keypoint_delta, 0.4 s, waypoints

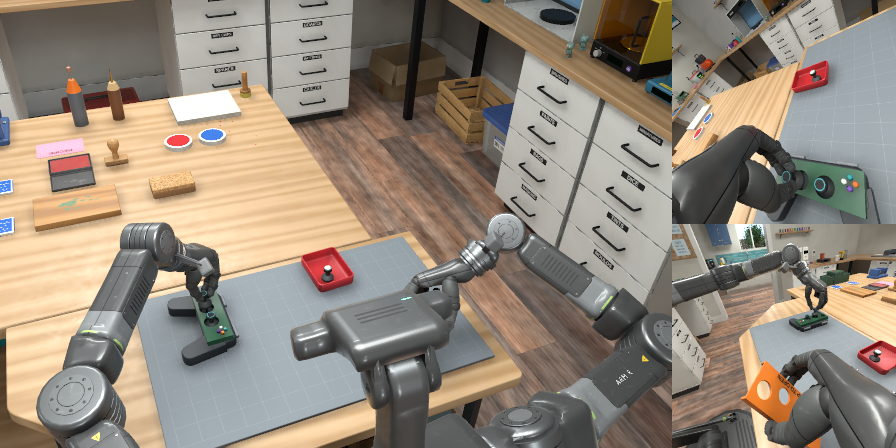R 182 840 789, -19 74 -64, -96 0 29, 53, tips 15 12 124, 24 81 126, 6 81 125, -10 43 55, -22 42 51. L -233 891 921, 0 100 0, -46 0 -89, 10, tips 15 -32 124, 24 -55 125, 6 -59 125, -10 -43 56, -22 -42 50. Base. Camera 1841, 2 61 79, 100 -3 0

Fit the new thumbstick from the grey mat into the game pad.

R500500500485500505514500496t501514498i499494500m500493498r500500500l500500500 L502505502505501508496501490t501490497i499505498m500506498r500500500l500500500
